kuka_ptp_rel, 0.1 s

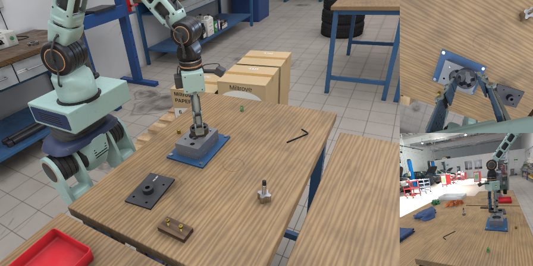R joints -16 24 -4 116 3 40 -28, 447 91 997, 0 0 -100, 61 -79 0, 57. Torso joints 437. Base. Camera 928 -588 1477, -49 69 -53, 85 52 -11

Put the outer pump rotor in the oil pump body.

PTP_REL {A1 -0.91, A2 0.03, A3 0.45, A4 1.46, A5 -0.75, A6 -1.77, A7 -0.12}
GRIP(44.0)
